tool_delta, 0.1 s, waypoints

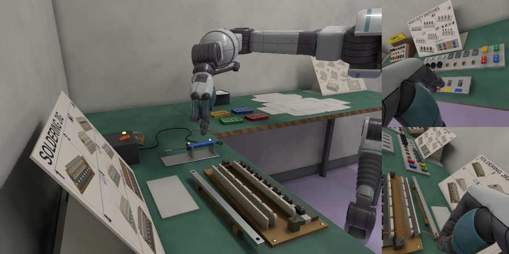R 30 246 712, -3 99 -17, -29 -17 -94, 0, tips 21 49 154, 25 67 156, 9 54 88. L 443 140 330, 0 100 0, 52 0 85, 119, tips 22 14 152, 30 -130 154, 6 -130 154. Camera 1174, -1 32 95, 100 3 0

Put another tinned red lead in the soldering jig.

R528515507500503486501t501503499i501496499m500500500 L500500500
